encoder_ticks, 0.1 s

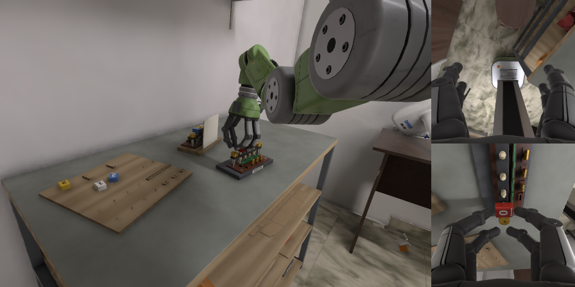R joints 75 -14 66 52 130 146 -96, 214 -562 88, 10 17 -98, -82 58 1, 33, tips 18 -23 146, 18 26 147, -18 13 143, -18 -13 143. L joints -18 -22 84 56 105 165 -147, 452 78 190, 0 0 -100, 0 -100 0, 126, tips 18 74 147, 18 -74 147, -18 -74 147, -18 74 147. Torso joints 806. Base. Camera 190 102 357, 13 -92 -37, -99 -16 6
2903,1887,2802,2645,3526,3714,958,33,18,-23,146,18,26,147,-18,13,143,-18,-13,143,1847,1801,3003,2685,3242,3924,370,126,18,74,147,18,-74,147,-18,-74,147,-18,74,147,806,0,0,2048

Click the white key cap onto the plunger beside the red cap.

2898,1875,2851,2626,3495,3754,933,36,18,-27,146,18,26,147,-18,24,147,-18,-24,146,1848,1800,3003,2686,3242,3924,370,126,18,74,147,18,-74,147,-18,-74,147,-18,74,147,806,0,0,2048
